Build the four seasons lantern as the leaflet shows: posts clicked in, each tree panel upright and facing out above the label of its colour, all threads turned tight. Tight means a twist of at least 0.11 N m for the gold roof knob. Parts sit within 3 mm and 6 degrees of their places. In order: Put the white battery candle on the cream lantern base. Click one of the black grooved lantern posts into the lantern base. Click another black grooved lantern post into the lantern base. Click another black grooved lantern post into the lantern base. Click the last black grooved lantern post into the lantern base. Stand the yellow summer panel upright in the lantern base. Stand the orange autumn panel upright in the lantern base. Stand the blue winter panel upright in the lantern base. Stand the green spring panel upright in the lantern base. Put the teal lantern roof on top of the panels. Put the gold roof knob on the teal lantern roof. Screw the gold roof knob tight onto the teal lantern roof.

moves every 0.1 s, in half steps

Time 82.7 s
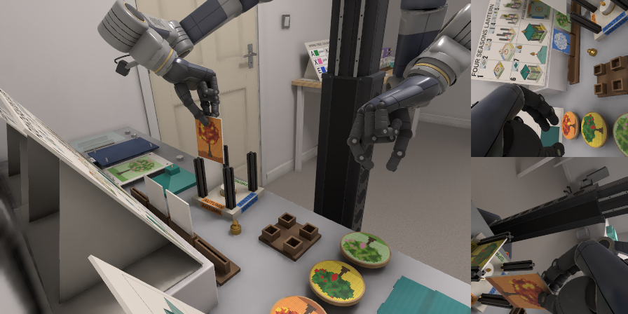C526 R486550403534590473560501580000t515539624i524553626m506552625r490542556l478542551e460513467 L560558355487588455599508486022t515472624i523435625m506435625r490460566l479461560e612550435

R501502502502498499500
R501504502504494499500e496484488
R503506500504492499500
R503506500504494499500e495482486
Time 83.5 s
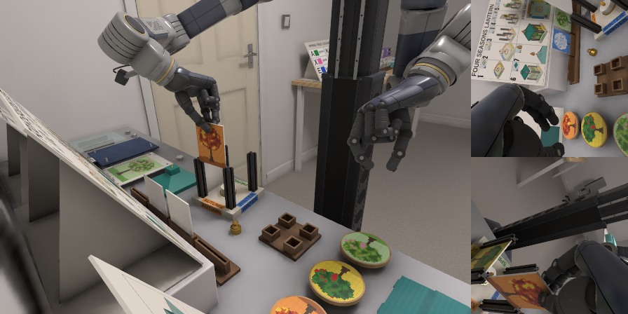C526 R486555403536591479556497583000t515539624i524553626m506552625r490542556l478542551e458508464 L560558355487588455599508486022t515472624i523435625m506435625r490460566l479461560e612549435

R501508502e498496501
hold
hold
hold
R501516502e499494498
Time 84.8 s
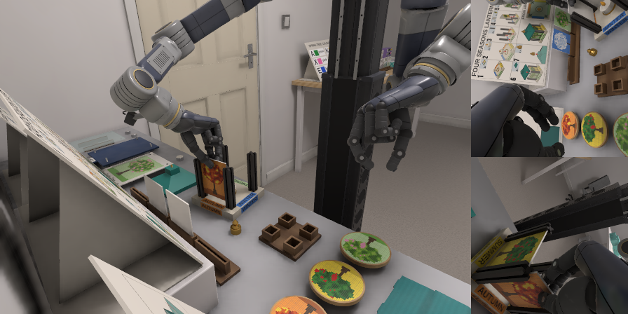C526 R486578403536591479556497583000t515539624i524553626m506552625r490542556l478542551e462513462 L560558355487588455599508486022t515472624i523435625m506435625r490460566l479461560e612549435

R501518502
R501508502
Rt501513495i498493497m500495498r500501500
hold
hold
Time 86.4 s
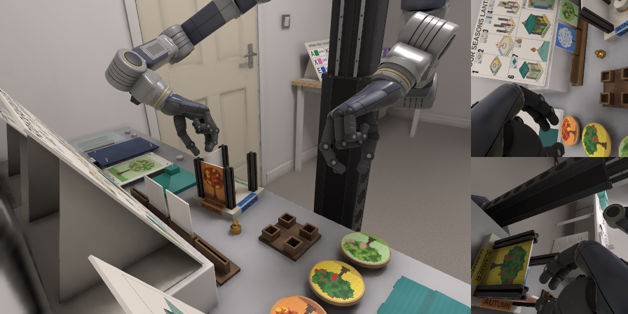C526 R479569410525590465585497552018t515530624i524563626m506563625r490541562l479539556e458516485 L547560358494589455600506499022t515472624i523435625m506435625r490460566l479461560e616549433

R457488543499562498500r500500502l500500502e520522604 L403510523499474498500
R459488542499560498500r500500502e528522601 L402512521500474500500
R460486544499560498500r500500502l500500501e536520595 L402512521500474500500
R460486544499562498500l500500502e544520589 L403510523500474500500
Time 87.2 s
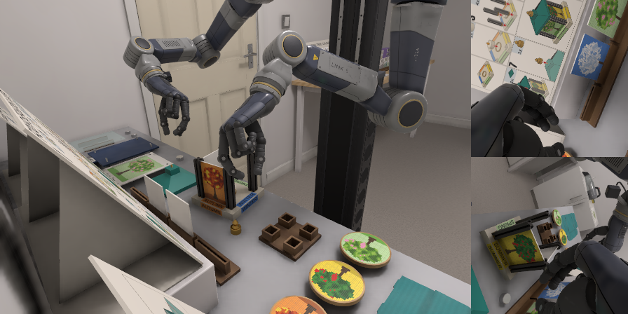C526 R458564429486590458592495460018t515530624i524563626m506563625r490541565l479539560e477525523 L504566368515589457593502538022t515472624i523435625m506435625r490460566l479461560e590553408

R462488540498562501500 L406512521503474500500
R459486539498562501500 L406510521503474500500
R459486539498562501500 L406510521502474499500
R459486539500560500500 L408512519502474499500
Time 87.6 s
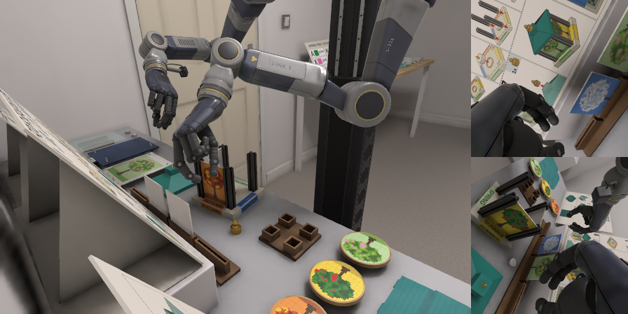C526 R448561438467589468563495422018t515530624i524563626m506563625r490541565l479539560e491529533 L483568373525589462583500556022t515472624i523435625m506435625r490460566l479461560e567545403

R458486538500560500500e547508521 L414514518503476500500
R460486536498560501500e542508514 L439520512503480500500
R463486534500556503500e532504514 L469524508501486502500
R470488527500546503500e498460538 L491518504501492502500
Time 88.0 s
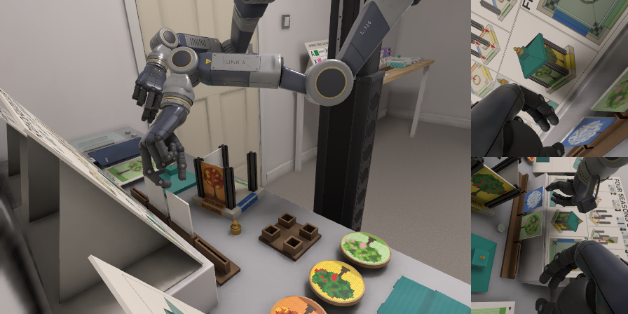C526 R438559447456589485523494403018t515530624i524563626m506563625r490541565l479539560e501530536 L468573377531589468573499568022t515472624i523435625m506435625r490460566l479461560e550534404

R480490520498534501500e475432550 L500506500
R491496511500518500500e481454531
R500498503e491486509
hold
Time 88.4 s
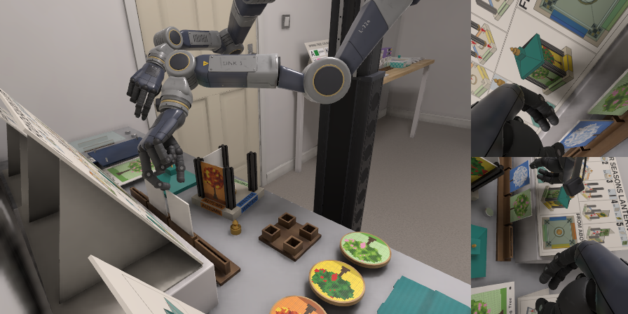C526 R434558450454589492507494400018t515530624i524563626m506563625r490541565l479539560e497521543 L468573377531590468572499569022t515472624i523435625m506435625r490460566l479461560e550534405

hold
hold
hold
L504498499
R503498500 L506498498
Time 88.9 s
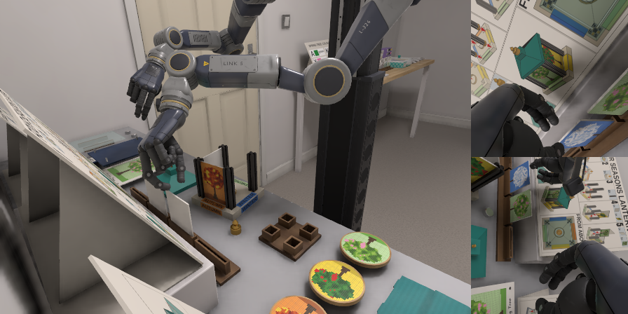C526 R434558450454588492507494400018t515530624i524563626m506563625r490541565l479539560e497521543 L468573377531590468572499569022t515472624i523435625m506435625r490460566l479461560e550534405

hold
hold
hold
L502512496t500498500m500501500
L503524493501502502500t500493499i500502500m500503499r500500498l500500499
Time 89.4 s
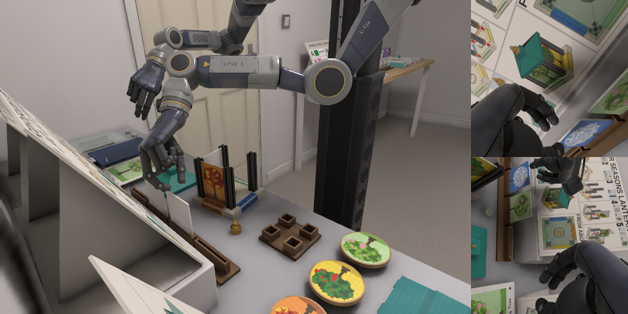C526 R434558450454588492507494400018t515530624i524563626m506563625r490541565l479539560e497521543 L468574376531590468572499569022t515472624i523435625m506435625r490460566l479461560e550534404

R504498499 L504530492t500498500i500499500m500501500r499500500l501500500
L508532494t500494498i500503499m500503499r500500499l500500499
L508528494498500501500t500501500i500500501m500500501r500500501l500500501
L506522495t500495499i500503500m500502499r500500499l500500499
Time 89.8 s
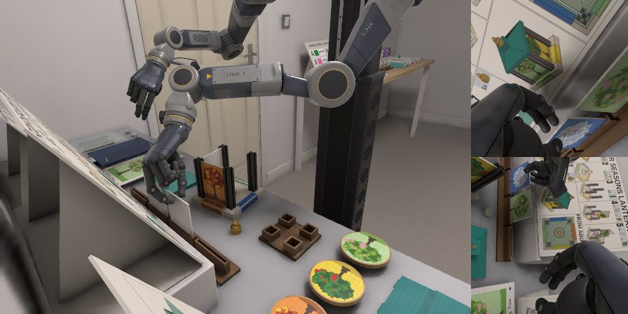C526 R435558450454588492507494400018t515530624i524563626m506563625r490541565l479539560e497521543 L469581375530590468573500569014t515466623i523436625m506438625r490460565l479461559e552536404

L504512499t501492498i499504499m500504498r500500497l501500497
Lt500503501i500501500m500499500r500500501l501500500
Ll500500501
Lr500500502
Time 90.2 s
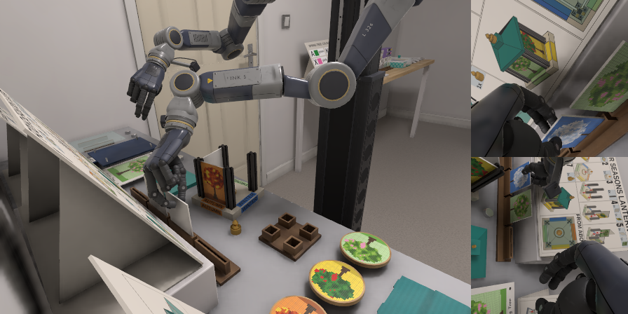C526 R435558450454588492507494400018t515530624i524563626m506563625r490541565l479539560e497521543 L469583374530590468573500569014t515466624i523437625m506438625r490460566l479461559e552536404

R503498500t500498500i500502500m500502500 Lt500499501i500503500m500503501
Lt500496500i500505500
L504500499t500495500i500505500m500505500
Lt500495500i500505500m500506500
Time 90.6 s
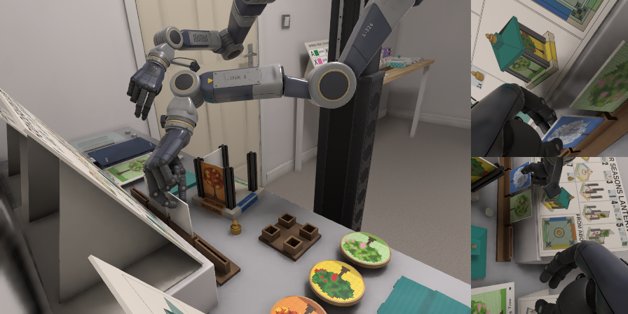C526 R435558450454588492507494400021t515529624i524565626m506565625r490541565l479539560e497521543 L469583374530590468573500569009t515465624i523441626m506440625r490460566l479461559e552536404

Lt500496500i500505500m500505500
Lt500496500i500505500m500505500
Lt500496500i500506500m500506500
Lt500499499i500501499m500501499
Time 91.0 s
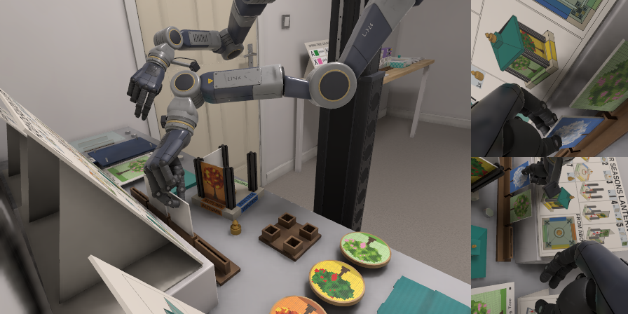C526 R435558450454588492507494400022t515528624i524565626m506565625r490541565l479539560e497521543 L469583374530590468573500569001t515462625i524446626m506446626r490460566l479461559e553536404

Lt500493497i499503498m500502498r500500499l500500499
Lt501487495i499504497m500504497r500500497l501500497
L502496499t501485495i498506498m499506497
L503480500t501487495r500500497
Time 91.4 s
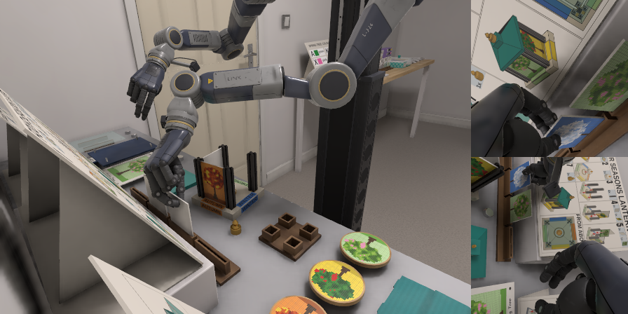C526 R435558450454588492507494400022t515528624i524565626m506565625r490541565l479539560e497521543 L469583374530590468573500569000t515460624i524446625m507446625r490460564l479461557e552536404

L503456500500502500500i498507498r500500497l501500498
L504432502500518500500i499507497l501500498
L508414504500538500500t502488496m500506497r500500497l500500498
L517410510500550500500r500500497l500500498
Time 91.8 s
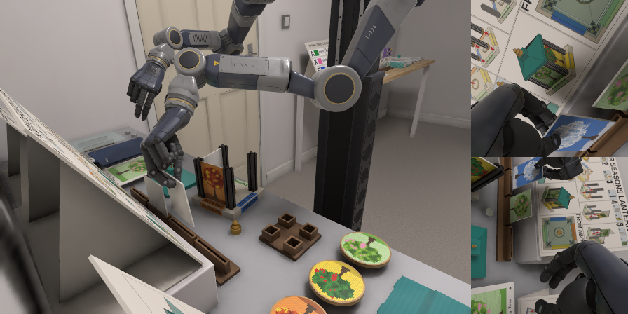C526 R434558450454589492507494400022t515528624i524565626m506565625r490541565l479539560e497521543 L469569375525590464582500557000t515460624i524447625m506446625r490460561l479461555e556538402

L526418519500556500500
L542434534500560500500r500499498l500499498
L556450546500562500500
L566466558500560500500
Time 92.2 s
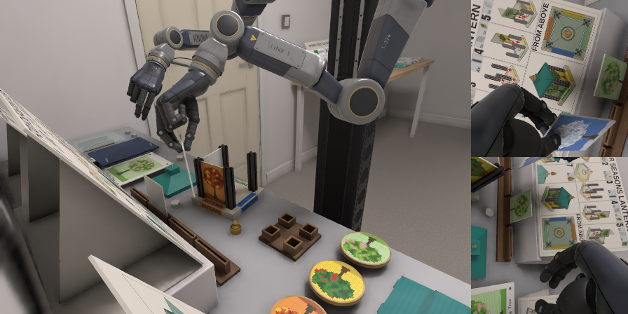C526 R435558450454589492507494400022t515528624i524565626m506565625r490541565l479539560e497521543 L477555381506590457599501516000t515460624i524447625m506446625r491460558l479460552e568545401

L575478567500558497500r499499499l500499499
L579482569500558497500
L580482566500558500500
L577482566500558500500r500499499l500499499
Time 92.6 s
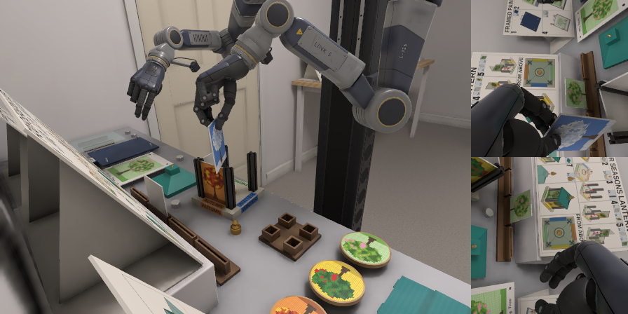C526 R435558450454589492507494400022t515528624i524565626m506565625r490541565l479539560e497521543 L493550396487590458596501471000t515460624i524447625m506446625r490459557l478459552e583551405

L572486562500554497500
L550502543500544497500
L528516522502532499500r500499499
L512514506502516499500
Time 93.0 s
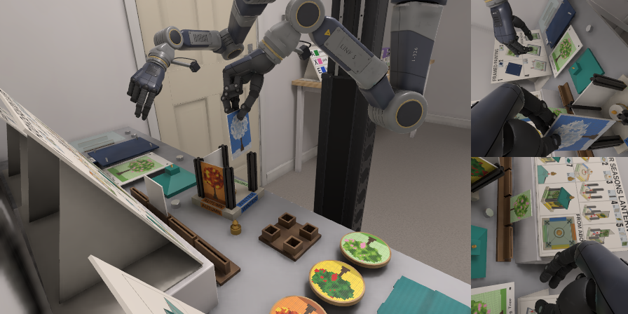C526 R435558450454588492507494400022t515528624i524565626m506565625r490541565l479539560e497521543 L503550406473590464580500441000t515460624i524447625m506446625r490458556l478458551e593553409

L506504501502504499500
L503500500
hold
hold
hold
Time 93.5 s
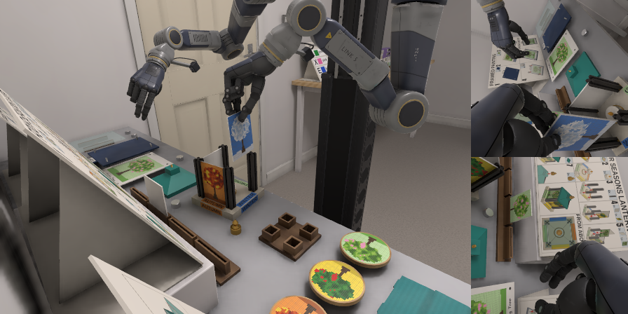C526 R435558450454588492507494400022t515528624i524565626m506565625r490541565l479539560e497521543 L504550406473590465579500439000t515460624i524447625m506446625r490457556l478458551e594553409

L503502500501502502500
L503504498504502505500
L503506498503504508500
L503504498503504508500
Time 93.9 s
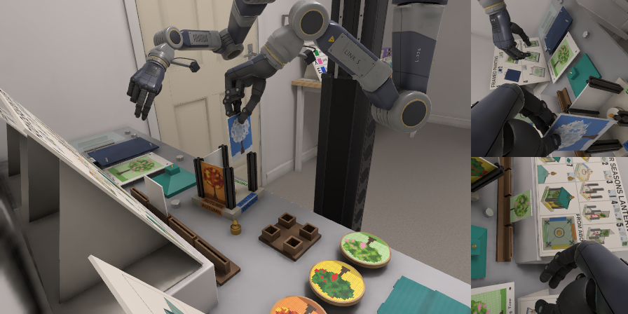C526 R435558450454588492507494400022t515528624i524565626m506565625r490541565l479539560e497521543 L504551406470590468578504438000t515460624i524447625m506446625r490457556l478458551e596553410

L503504498504502505500
L502506499504502505500
L502510499
L503514498
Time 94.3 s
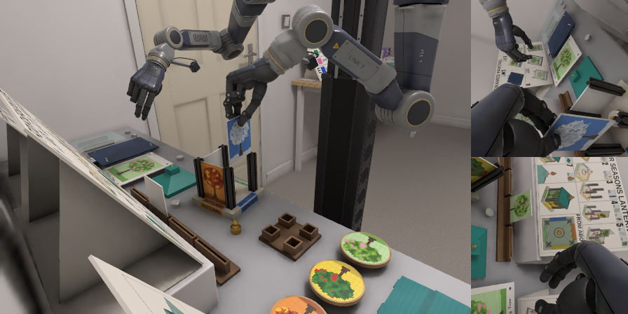C526 R435558450454588492507494400022t515528624i524565626m506565625r490541565l479539560e497521543 L503553405466589470577508437000t515460624i524447625m506446625r490457556l478458551e599554412

L503514500
L503512500
L503508500
hold
